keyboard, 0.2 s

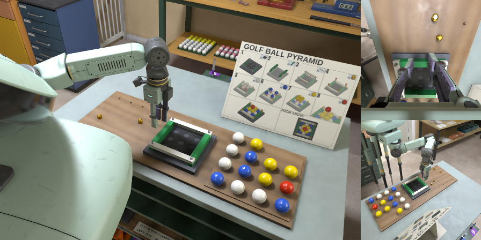R -52 609 730, 0 100 -1, 46 1 89, 33. Base. Camera 703, 3 64 77, 100 -4 0

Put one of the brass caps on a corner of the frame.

> a11 f6 w38
